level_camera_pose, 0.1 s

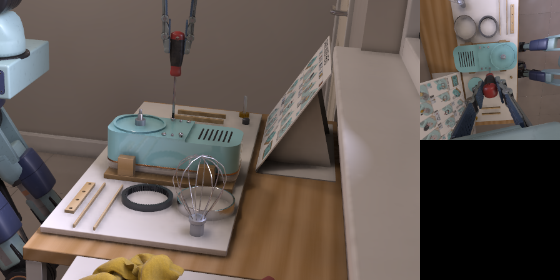R -53 341 1502, -1 100 1, -100 -1 -5, 31. Base. Camera 1366, 2 35 93, 100 -6 0
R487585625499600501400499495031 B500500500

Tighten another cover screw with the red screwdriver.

R487587625499600501400499509022
